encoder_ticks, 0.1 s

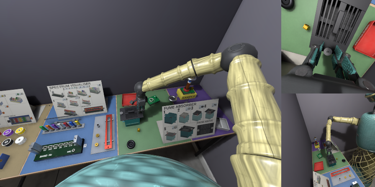R joints 102 16 54 106 -86 -55 157, 645 59 135, 0 1 -100, 95 30 0, 36. Torso joints 831. Base. Head 6 46. Camera 131 8 848, 69 7 -72, 10 -99 0
3213,2228,2662,3249,1070,1418,3838,36,831,0,0,2048,2114,2570

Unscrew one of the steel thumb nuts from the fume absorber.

3212,2227,2662,3248,1070,1418,3830,0,831,0,0,2048,2115,2570
